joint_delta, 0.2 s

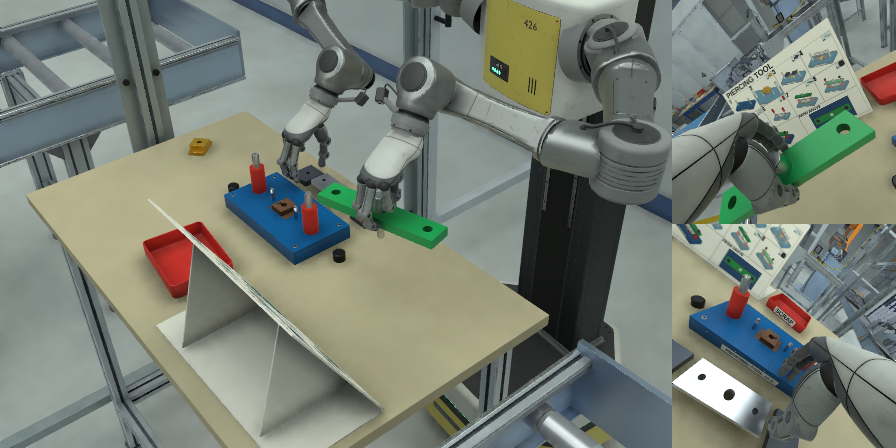R joints 73 67 -93 137 32 -69 96, 555 -170 59, 0 0 -100, 99 11 0, 60, tips 12 13 134, 26 89 136, 7 89 136, -11 44 71. L joints 72 65 -63 128 56 -97 96, 622 225 198, 0 1 -100, -94 -35 0, 41, tips 14 -21 134, 26 -78 135, 7 -79 135, -11 -47 60. Torso joints 741. Base. Camera 1211 1151 986, -38 -71 -59, -86 51 -5

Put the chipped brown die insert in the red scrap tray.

R540431515458548472507501t500500500i500500500m500500500r500500500 L501501501502502499500485t503457484i497523493m498522492r500501500 B500500500
